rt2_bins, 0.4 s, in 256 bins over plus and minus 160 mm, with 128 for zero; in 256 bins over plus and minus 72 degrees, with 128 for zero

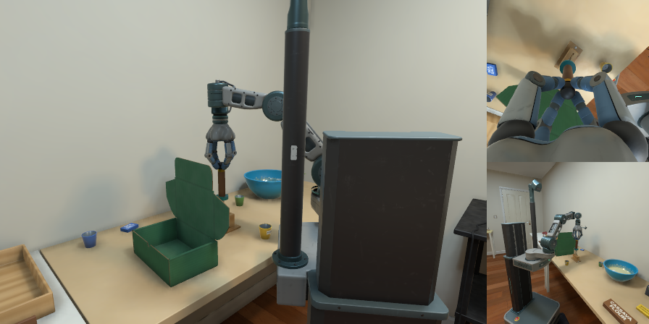R 332 422 274, 0 0 -100, -73 -68 0, 21, tips 0 -21 156, 20 0 157, 0 20 157, -20 0 157. Base. Camera -740 189 504, 97 13 -20, 13 -99 0

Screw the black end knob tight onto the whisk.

0 128 128 128 128 128 199 210 128 124 128 133 128 129 128 134 129 122 128 129 128 128 128
